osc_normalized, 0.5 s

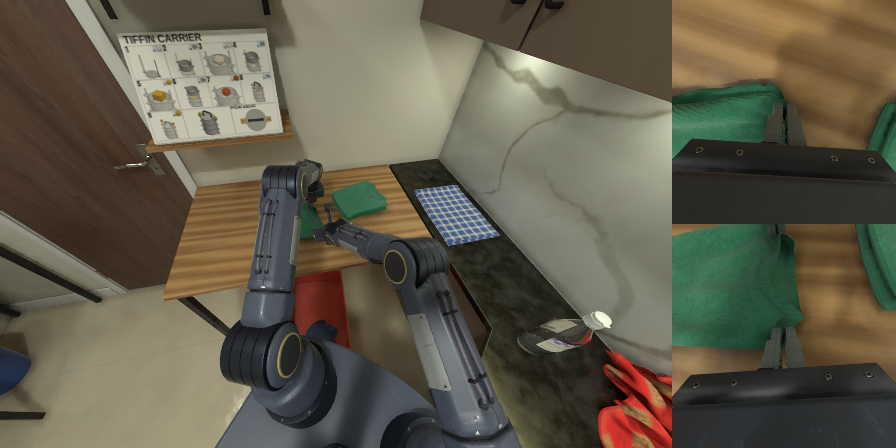R 515 361 19, 39 55 -74, 78 -62 -5, 5. L 622 495 19, 12 23 -97, 78 -62 -5, 3. Base. Head 29 49. Camera 42 39 719, 58 32 -75, 48 -88 0

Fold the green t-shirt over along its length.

[-0.002, 0.005, 0.085, -0.001, 0.020, -0.004, 0.89, 0.000, 0.011, 0.074, -0.007, 0.012, -0.010, 0.90, 0.000, 0.000, 0.000, 0.000, 0.000]
